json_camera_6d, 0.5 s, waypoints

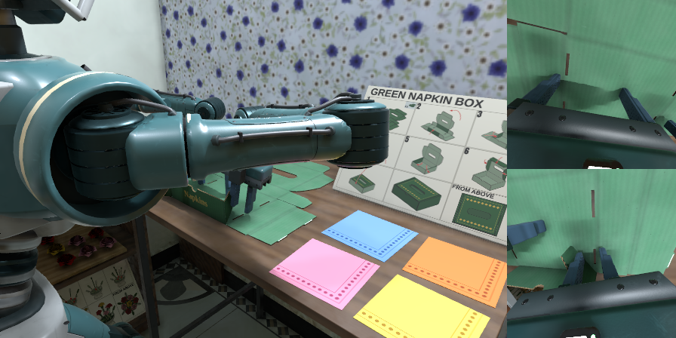R -28 82 854, -12 87 48, 83 35 -44, 30. L -106 46 995, 1 93 37, 71 25 -66, 110. Base. Camera 421, -1 -93 -37
{"right": {"position": [-0.028, 0.082, 0.854], "rotation": [0.550, -0.346, 0.760, 0.827, 0.352, -0.438], "gripper": 0.030}, "left": {"position": [-0.106, 0.046, 0.995], "rotation": [0.705, -0.273, 0.655, 0.709, 0.253, -0.658], "gripper": 0.110}, "base": [0.000, 0.000, 0.000]}

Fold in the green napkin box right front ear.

{"right": {"position": [-0.078, 0.089, 0.851], "rotation": [0.689, -0.274, 0.671, 0.717, 0.397, -0.574], "gripper": 0.030}, "left": {"position": [-0.107, 0.060, 1.003], "rotation": [0.698, -0.273, 0.662, 0.716, 0.281, -0.639], "gripper": 0.110}, "base": [0.000, 0.000, 0.000]}
